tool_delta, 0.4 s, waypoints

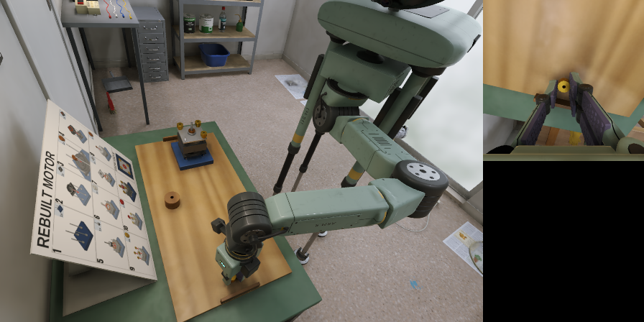R 62 607 234, 0 100 0, 77 0 64, 19. Base. Camera 646, 10 69 71, 99 -14 0

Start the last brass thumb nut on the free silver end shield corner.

R555516470499500449494 B500500500
